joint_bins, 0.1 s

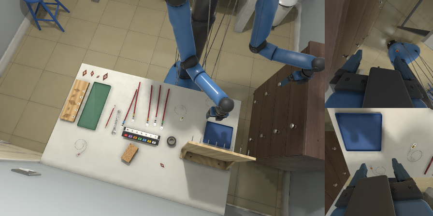R joints -26 23 82 0 -105 35, 523 -2 961, 0 0 -100, -16 -99 0, 75. L joints 46 10 105 0 -115 -46, 359 508 981, 0 0 -100, 0 -100 0, 94. Torso joints 794. Base. Camera 787 -345 2101, -29 3 -96, 10 99 0

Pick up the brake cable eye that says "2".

136 121 134 128 129 133 96 128 128 127 128 128 128 255 128 128 128 128
